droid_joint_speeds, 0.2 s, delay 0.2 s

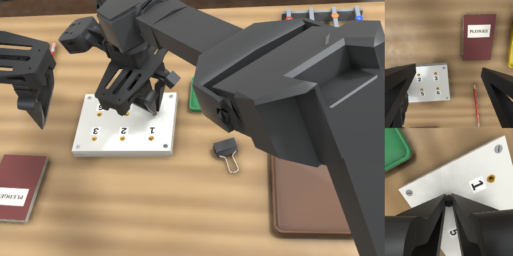R joints 45 34 78 0 69 -29, 412 -123 32, 0 0 -100, -96 28 0, 6. L joints 65 39 42 0 100 64, 284 -11 170, 0 0 -100, 2 100 0, 66. Camera -2 -323 592, 55 19 -81, 18 -98 -11

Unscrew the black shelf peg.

[0.00, 0.00, 0.00, 0.01, 0.02, -2.24, 1.00, 0.00, 0.00, 0.00, 0.00, 0.00, 0.00, 0.00]
